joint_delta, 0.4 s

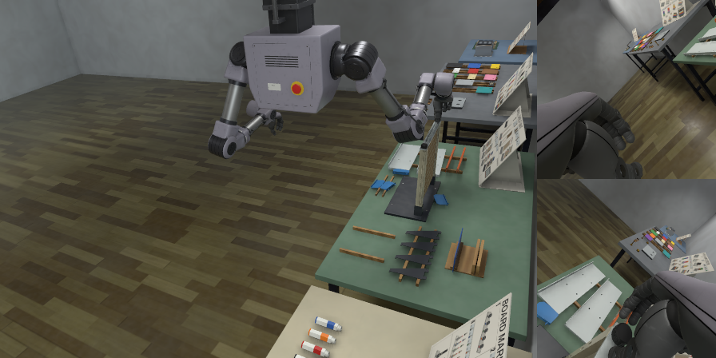R joints 21 23 92 28 -77 -8, 579 -400 342, -1 -2 -100, 99 16 -1, 36, tips 15 21 125, 23 72 125, 5 72 125, -11 40 66, -27 37 59. L joints -32 10 132 1 -48 1, 350 306 295, 26 10 -96, -96 12 -24, 25, tips 15 -27 124, 22 -67 125, 5 -66 125, -11 -40 66, -27 -38 59. Torso joints 642. Base. Camera -1293 -675 1095, 73 47 -49, 49 -87 -10

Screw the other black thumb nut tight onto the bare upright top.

R583552378758411116486t500506499i499490500m500493500r500500500l500500500 L498501500499500501501t500500500i500499500m500500500r500500500l500500500 B500500500
